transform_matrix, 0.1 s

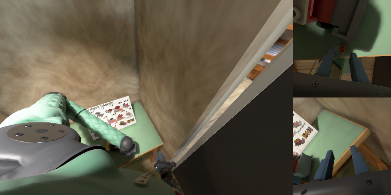R 368 43 74, 74 55 -39, 37 -81 -45, 35. L 283 256 53, 0 0 -100, 55 -83 0, 31. Base. Head 25 45. Camera 129 37 915, 64 30 -71, 42 -91 0
right matrix: 0.563 0.366 0.740 0.368 -0.191 -0.814 0.548 0.043 0.804 -0.451 -0.389 0.074; gripper: 0.035
left matrix: 0.835 0.551 -0.001 0.283 0.551 -0.835 0.000 0.256 -0.001 -0.001 -1.000 0.053; gripper: 0.031
base: 0.000 0.000 0.000
head: 0.437 0.786

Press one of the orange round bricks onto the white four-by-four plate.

right matrix: 0.564 0.366 0.740 0.368 -0.192 -0.814 0.549 0.043 0.803 -0.451 -0.389 0.074
left matrix: 0.835 0.550 -0.001 0.283 0.550 -0.835 0.000 0.256 -0.001 -0.001 -1.000 0.035
head: 0.434 0.785
